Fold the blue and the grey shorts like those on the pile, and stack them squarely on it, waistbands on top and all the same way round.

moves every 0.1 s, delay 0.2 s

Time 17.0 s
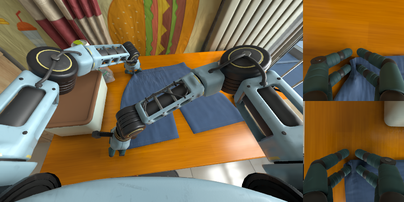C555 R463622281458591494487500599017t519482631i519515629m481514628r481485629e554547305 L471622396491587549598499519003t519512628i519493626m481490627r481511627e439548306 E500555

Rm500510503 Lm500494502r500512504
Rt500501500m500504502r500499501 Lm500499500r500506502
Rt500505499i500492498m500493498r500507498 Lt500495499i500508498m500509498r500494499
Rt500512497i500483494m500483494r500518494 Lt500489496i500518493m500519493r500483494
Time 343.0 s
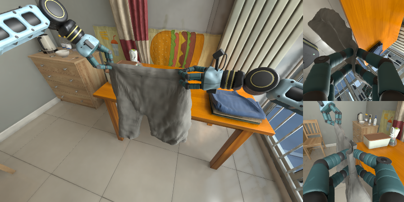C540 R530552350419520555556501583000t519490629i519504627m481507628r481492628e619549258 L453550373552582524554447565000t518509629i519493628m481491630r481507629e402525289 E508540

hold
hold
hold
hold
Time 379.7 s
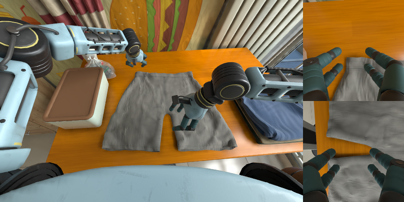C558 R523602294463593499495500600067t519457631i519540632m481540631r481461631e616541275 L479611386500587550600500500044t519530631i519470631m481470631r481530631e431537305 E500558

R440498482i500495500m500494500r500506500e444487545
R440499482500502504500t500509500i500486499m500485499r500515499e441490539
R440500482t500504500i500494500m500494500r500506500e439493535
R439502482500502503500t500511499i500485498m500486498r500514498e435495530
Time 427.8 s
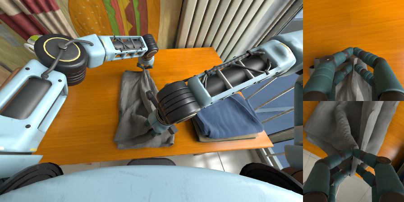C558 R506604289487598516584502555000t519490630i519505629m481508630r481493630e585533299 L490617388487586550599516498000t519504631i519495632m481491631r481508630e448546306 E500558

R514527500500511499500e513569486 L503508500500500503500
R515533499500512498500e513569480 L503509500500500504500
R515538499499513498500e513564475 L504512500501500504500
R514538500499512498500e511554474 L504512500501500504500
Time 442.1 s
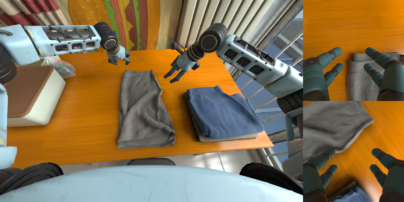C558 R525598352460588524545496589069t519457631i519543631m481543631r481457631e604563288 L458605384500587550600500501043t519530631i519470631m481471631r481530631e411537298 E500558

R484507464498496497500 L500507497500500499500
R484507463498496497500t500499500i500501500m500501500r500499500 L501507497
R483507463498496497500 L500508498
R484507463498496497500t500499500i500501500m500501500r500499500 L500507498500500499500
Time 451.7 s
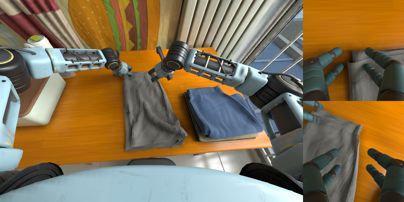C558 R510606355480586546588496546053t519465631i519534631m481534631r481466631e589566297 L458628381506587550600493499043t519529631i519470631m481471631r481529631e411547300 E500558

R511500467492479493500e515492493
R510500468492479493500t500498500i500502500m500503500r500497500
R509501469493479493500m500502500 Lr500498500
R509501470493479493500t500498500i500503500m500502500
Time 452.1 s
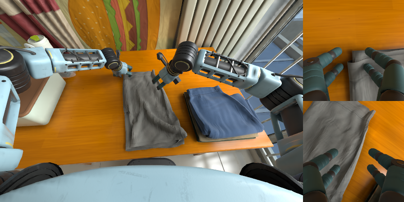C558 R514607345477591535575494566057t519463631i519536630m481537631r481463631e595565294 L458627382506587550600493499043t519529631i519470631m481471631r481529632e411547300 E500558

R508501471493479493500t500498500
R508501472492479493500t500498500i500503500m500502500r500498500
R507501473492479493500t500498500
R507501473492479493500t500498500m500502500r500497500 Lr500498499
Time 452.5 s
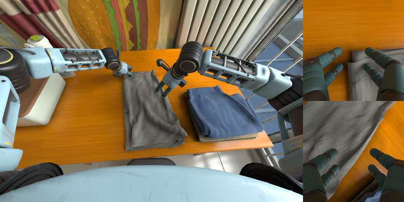C558 R517607335477595523558494581061t519461631i519539630m481539631r481462631e598563292 L458627382506587550600493499043t519529631i519470631m481470631r481529632e411547300 E500558

R507501470494480493500
R507502466495481493500t500498500i500502500m500502500
R505504460496482493500
R503506456497483493500t500498500i500502500m500502500r500498500
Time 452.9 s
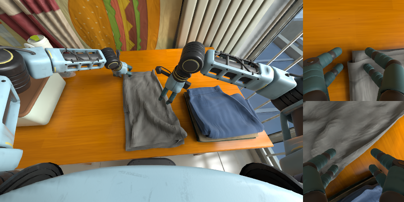C558 R519607327481597511539497592065t519459631i519540630m481540631r481459631e600562292 L458627382506587550600493499043t519529631i519470631m481471631r481529631e411547300 E500558

R501508453498484493500e501499499 Lr500499500
R499510453498484493500t500498500i500502500m500502500r500498500
R498511453498483492500m500502500 Lm500499501
R496513455497482492500t500498500i500503500m500503500r500498500
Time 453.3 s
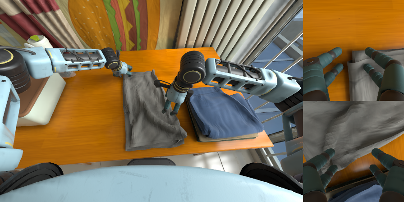C558 R520609313486599506521497598068t519457631i519542631m481542631r481458631e601562291 L458627382506587550600493499043t519529631i519470631m481470631r481529631e411547300 E500558

R495514461497481491500
R495516469497481491500 Lm500499500
R496524479498485493500
R498532488499490495500
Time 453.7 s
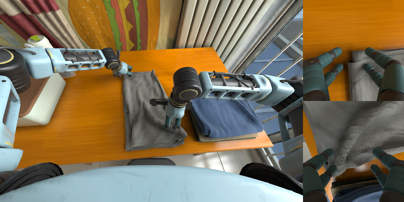C558 R519614300494600502502499600073t519455631i519544631m481544631r481456631e599563292 L458627382506587550600494499043t519529631i519470631m481471631r481529631e411547300 E500558

R499540495
R500542498
R500532499500499500500
Rt500497500i500503500m500503500r500496500 Lr500498500
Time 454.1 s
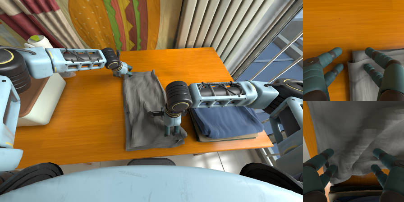C558 R519623296500600500490500600073t519455631i519545631m481545631r481456631e595567294 L458628382506587550600494499043t519529631i519470631m481471631r481529631e411547300 E500558

R500507498
R500502496t500495500i500505500m500505500r500494500
R500501495t500495500i500505500m500506500r500494500
R501501495t500493499i500507500m500507500r500493500
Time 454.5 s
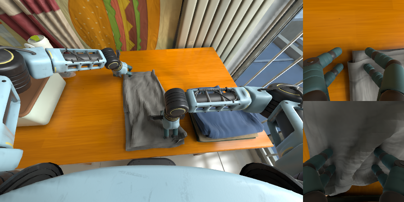C558 R519630296500600500490500599077t519453631i519546631m481546631r481454631e595570293 L458628382506587550600493499043t519529631i519470631m481471631r481529631e411547300 E500558

R501501495t500493499i500507500m500508500r500492500
R501501495t500492500i500509501m500509500r500491500
R501501495t500493500i500508500m500509500r500491500
R501501495t499493500i500509500m500510499r500490499
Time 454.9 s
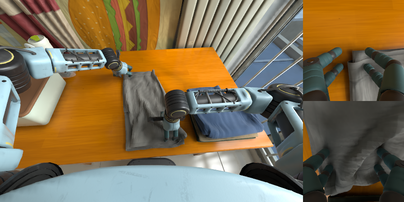C558 R519630294500600500490500599091t519446631i519553631m481552631r481447631e595571293 L458628382506587550600493499043t519529631i519470631m481471631r481529631e411547300 E500558

R500501495t499495500i500507499m500509499r500492499
R500501495t500494500i500508499m500510499r500492499e500498501
R500501494m500508499r500494499
R501501494t500494499i500507499m500509498r500493499
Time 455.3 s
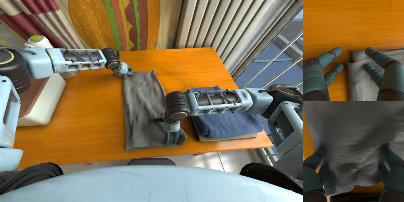C558 R519630293500600500490500599107t518438631i519562631m481561631r481438631e595571292 L458628382506587550600493499043t519529631i519470631m481471631r481529631e411547300 E500558

R501501494m500506498
R501501495t500495499i500505499m500506498r500495499
R500501495m500504499
R500500495i500501500m500502500r500499500
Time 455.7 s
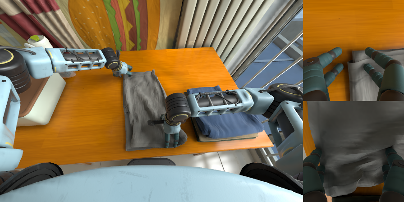C558 R519630291500600500490500599112t518432630i519569630m481569630r481431630e595570293 L458627382506587550600493499043t519529631i519470631m481471631r481529631e411547300 E500558

R500500496t500501501m500500501r500503502
Rt500502501i500498501m500498501r500505502
Rt500504501i500497501m500496502
Ri500496502m500495502
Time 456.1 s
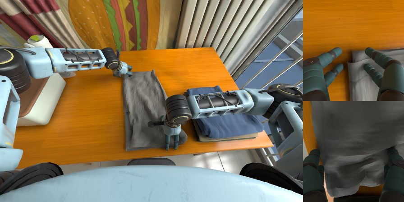C558 R519630290500600500490500599112t518430630i519571629m481573629r481430630e595570292 L458627382506587550600493499043t519529631i519470631m481471631r481529631e411547300 E500558

Ri500495502m500494502
Ri500495502m500493502
Ri500495501
Ri500495501m500494502
hold
Rm500495502
Ri500497501m500495502
hold
R500496500i500498501
R499482505m500495502
R499469511499501500500t500502501i500496502r500503501
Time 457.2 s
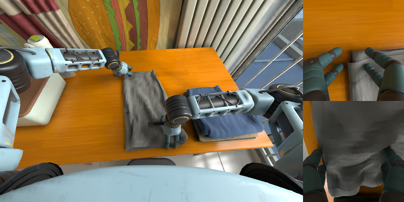C558 R519630290500600501490499599112t518434631i519565631m481566631r481434631e595570292 L458627382506587550600493499043t519529631i519470631m481471631r481529631e411547300 E500558

R498464516500504502500t500506502i500492502m500492502r500509502
R498467520501509504500t500512504i500483504m500485504r500518505 Lm500499500
R498474523502514507500t500499499i500503498m500503498r500499499
R498479528503518509500t500500498i500502497m500503497r500499497 Lm500499500r500497501
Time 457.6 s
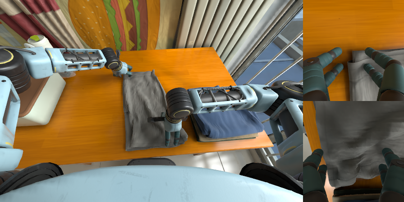C558 R519623293499600500491500600110t518436632i519561633m481561633r481436632e595567293 L458627382506587550600493499043t519529631i519470631m481471631r481529631e411547300 E500558

R498482533504520510500r500496497
R497483539504521511500t500503499i500499498m500500498r500501498 Lr500497500
R496483544504521511500t500504500i500497500m500497500r500503500e508492496
R496483548504520511500t500505500i500495500m500496500r500504500 Lm500501500
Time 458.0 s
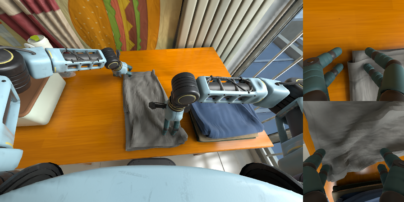C558 R518615301491600503508498600103t518439631i519559632m481560632r481441632e599565292 L458627382506587550600493499043t519529631i519470631m481471631r481529632e411547300 E500558

R496484551505520510500t500505500m500495500r500505500
R495486552505520510500t500505500i500495500m500496500
R493488553505520511500t500505500i500496500m500496500r500504500
R492490552505521511500t500505500i500495500m500496500r500504500 Lr500498499
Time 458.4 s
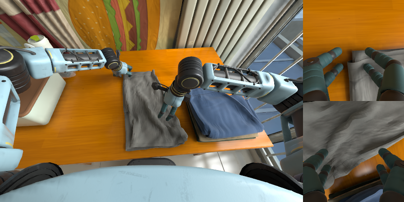C558 R517610315482598510530496595094t518445631i519555631m481556631r481444631e601563291 L458628382506587550600493499043t519529631i519470631m481471631r481529631e411547300 E500558

R491492550505521511500t500505500i500495500m500496500r500504500
R490495548505521510500t500505500i500495500m500496500r500504500
R490497544506521509500t500504500i500496500m500496500r500504500
R489500541507522507500t500505500i500495500m500496500r500504500 Lr500498500
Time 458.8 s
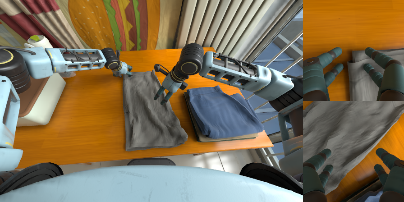C558 R515607332474595519551497586083t518451631i519550631m481551631r481449631e599563292 L458628382506587550600493499043t519529631i519470631m481471631r481529631e411547300 E500558

R489500539507523507500m500496500r500504500e484503509
R488500539507523506500t500504500i500495500m500496500r500504500e482503510
R487500539507523507500t500503500i500496500m500496500r500504500e480502511
R487501539507522506500t500504500i500495500m500496500r500504500
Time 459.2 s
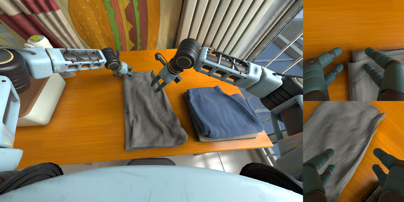C558 R511606346472591531569497572072t518456631i519545631m481547631r481453631e595565294 L458628381506587550600494499043t519529631i519470631m481471631r481529631e411547300 E500558

R486501538508522506500i500496500m500495500r500505500
R486501538508522506500t500505500i500495500m500495500r500505500 Lm500500501
R485502538508523506500m500495500r500505500
R484502539507523506500t500505500i500495500m500495500r500505500
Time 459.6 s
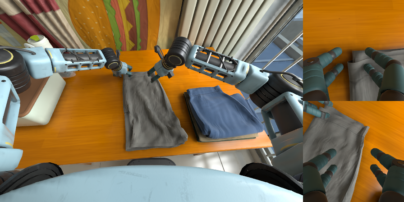C558 R508606359475587543585498553063t518461631i519540631m481543631r481458631e588565298 L458627381506587550600493499043t519529631i519470631m481471631r481529631e411547300 E500558

R483502539507523506500m500495500r500505500 Lr500497500
R482502539507522506500t500504500i500495500m500495500r500505500
R482503539508522507500t500503500m500495500r500505500e459501509
R483503535507520506500i500498500m500498500r500502500
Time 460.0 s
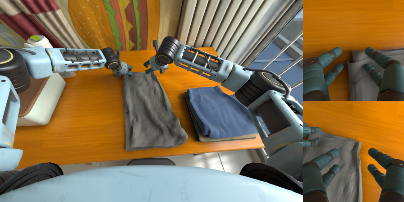C558 R503606371481582554595501531053t518466631i519535631m481537631r481463631e578567301 L458627381506587550600494499043t519529631i519470631m481471631r481529631e411547300 E500558

R488502525506514504500t500507498i500490498m500490498r500510498
Rt500502500i500498500m500497500r500503500
R497500504t500499500i500501500m500499500r500501500 Lm500499500
R499500500501501500500
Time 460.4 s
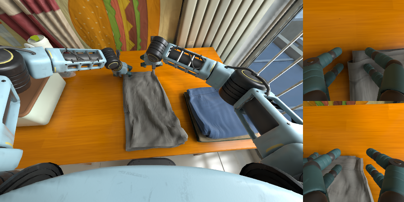C558 R499607383489577562599506510045t518470631i519531631m481532631r481468631e567568304 L458627381506587550600494499043t519529631i519470631m481471631r481529631e412547300 E500558

Rr500498500
Ri500501500
R500501500t500498500i500502500m500502500r500498500 Lm500499500
R500507501500498500500
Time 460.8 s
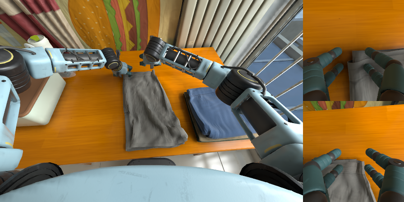C558 R498608384490576564600506507045t518469631i519531631m481531631r481470631e565568304 L458628381506587550600494499043t519529631i519470631m481471631r481529631e411547300 E500558

R500513501500496500500t500497500i500503500m500503500r500497500
R499518501500494500500
R500520501500493500500t500498500i500503500m500503500r500497500 Lm500499500
R500521501500494500500
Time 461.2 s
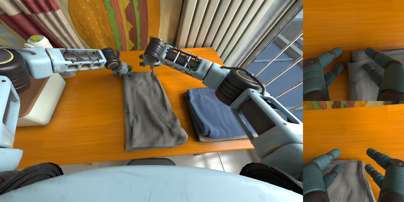C558 R498609384490576564599506509049t518467631i519532631m481532631r481468631e565568304 L458628381506587550600493499043t519529631i519470631m481471631r481529631e411547300 E500558

R500521501500495500500 Lr500498500
R500521500
R500521499
R500521499
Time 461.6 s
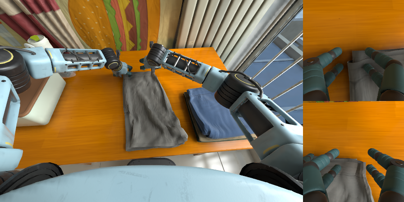C558 R498616385486576563599506515053t518466631i519535631m481535631r481466631e565571303 L458628381506587550600493499043t519529631i519470631m481471631r481529631e411547300 E500558

R500521499
R500521499
R500519499e496505498
R501514499
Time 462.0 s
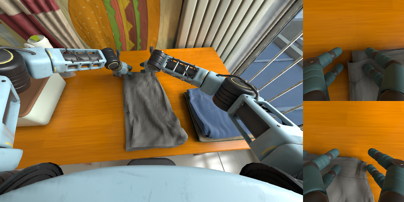C558 R497622385485576563598506517053t518466631i519535631m481535631r481465631e565574302 L458628381506587550600493499043t519529631i519470631m481471631r481529631e411547300 E500558

hold
hold
hold
R500502499t500502500i500498500m500498500r500501500 L500502499t500498500i500502500m500501500r500497500
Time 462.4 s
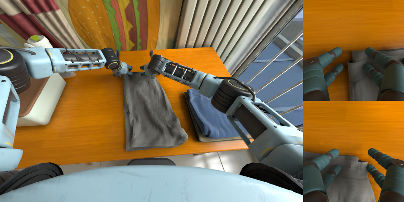C558 R497627385485576563598506517053t518466631i519535631m481535631r481465631e564575301 L458628381506587550600493499043t519529631i519470631m481471631r481529631e411547300 E500558

R499502499t500504500i500494500m500494500r500506500 L501502499t500496499i500506499m500505499r500494499
R498503499t500512498i500482497m500482497r500518497 Lt500489497i500516496m500516496r500484496
R498503498t500515497i500478495m500476495r500523495 L502502499t500485495i500522493m500523493r500477493
R498502499t500520494i500471490m500469490r500532489 Lt500482494i500526490m500526490r500470489
R499502499t500513497i500482494m500481494r500524493 L501501499t500489497i500515495m500515495r500480493
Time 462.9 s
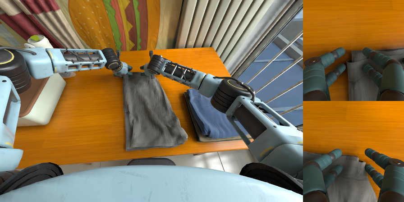C558 R497627385484576563598506517035t518473630i519525630m481526630r481471630e563575301 L459628382506586550600493499026t519522630i519480629m481480629r481524630e412547300 E500558

R499501499t500491503i500513504m500514504r500492503 L502501500t500510504i500486505m500485506r500511504
R499501499t500488505i500519507m500521507r500486505 Lt500512506i500483508m500481508r500513506
R498501498i500517506m500522506r500484505 L502501499t500509504m500480507r500514506
R497502499t500499501i500505502m500508502r500489504 L502501499i500496502m500494502r500508503
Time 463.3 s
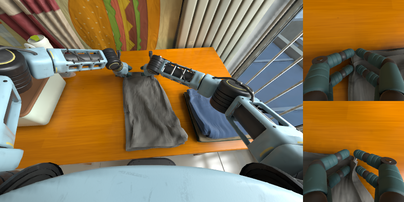C558 R496627385485576563598506516016t518481629i519513627m481516628r481484628e563576301 L459628382506587550600493499010t519516629i519489627m481487628r481514628e412547300 E500558

R497502499m500502501r500491503 L502502500t500496499i500505499m500506499r500497500
R497503499t500504500i500497500m500497500r500499501 L502503500t500493498i500512497m500514496r500490497
R497503499t500503500m500495500r500503500 Lt500488496i500519493m500522492r500482493
R497503499t500504501i500496501r500505500 L501502500t500489496i500517493m500519492r500482493
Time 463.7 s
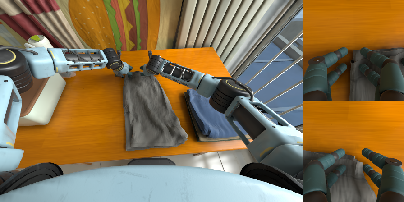C558 R495627385485576563598506516030t518477631i519523631m481527631r481476631e562576302 L460628382506587550600493499019t519519631i519483630m481480631r481518630e412547301 E500558

R497503499t500503500m500494500 L501501500t500491497i500513494m500514494r500485494
R497503499t500504500i500496500m500494499r500505500 Lt500507503i500490505m500493503r500507503
R498503499i500497500m500494500 L502501500t500504503i500495504m500498502r500502502
R498503499t500504500i500496500m500494500r500505500 L502501500t500503503i500491505m500494503r500507503
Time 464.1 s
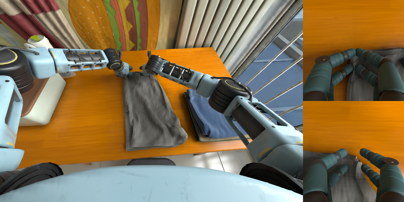C558 R494627385484576563598506517022t518481631i519519631m481523631r481480631e562576302 L460628382506587550600493499000t519509628i519497626m481491628r481510628e413547301 E500558

R498503499m500495500 L503501500t500497499i500503499m500505499r500497500
Rt500503499i500496499m500496499r500503499 Lt500498500i500498501m500501501r500501502
R498503499t500510496i500485494m500484494r500514495 L503501500t500497499i500505499m500505499r500499501
Rt500514494i500479490m500478490r500520491 Lt500492497i500512495m500513494r500491497
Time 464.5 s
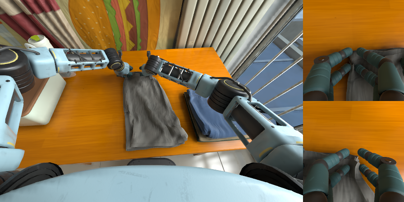C558 R494627385484576563598507517014t518485631i519515631m481518632r481484631e561576302 L461628382506587550600493499005t519512630i519491630m481488630r481509628e413547301 E500558

R498502499t500517492i500475486m500472485r500527486 L503501500t500485493i500522488m500524487r500482491
R498502499i500481489m500476487 Lt500485493i500522487m500526486r500479489
R498502499t500498503i500503504m500505502r500494503 L503501500t500501502i500499503m500497501r500506503
R498502499 Lt500500502
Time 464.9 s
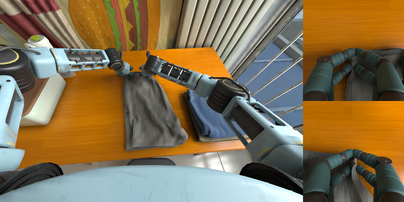C558 R493627384484576563598507517000t518494628i519504627m481511629r481491628e560576302 L462628382506587550600493499000t519507629i519497628m481490630r481508628e414547301 E500558

R498502499t500500503i500502504 Lt500499502i500500502
Rt500503501i500498501 Lt500496500i500504500
Rt500505500i500496500 Lt500495500i500505500
Rt500506500i500494500 Lt500494499
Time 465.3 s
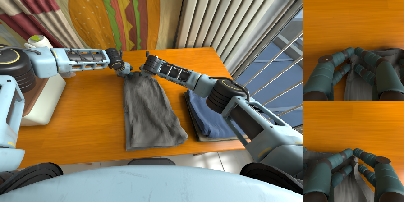C558 R492627384485576563598506517000t518492631i519507631m481516631r481490629e560576302 L462628382506587550600494499000t519509631i519495631m481486631r481508629e414548301 E500558

Rt500506499 Lt500494499i500505499
Rt500506497i500492496m500493498r500502500 Li500506497m500502499r500503501
Rt500515492i500478488m500480492r500515494 Lt500488494i500519490m500515494r500490496
Rt500522487i500468478m500469484r500526486 Lt500480488i500531480m500527486r500479489
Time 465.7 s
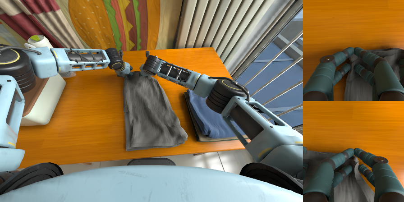C558 R492627384485576563598506517000t518495633i519507633m481517631r481490629e559576302 L462628382506587550600494499000t519507632i519494633m481486631r481508629e414548301 E500558

Rt500524484i500465474m500468481r500529482 L501501499t500476484i500536473m500532480r500472483
Ri500465474r500528483 Li500536473r500473483
Rt500523485r500527483 Lt500477486m500530481
hold
Lt500478486
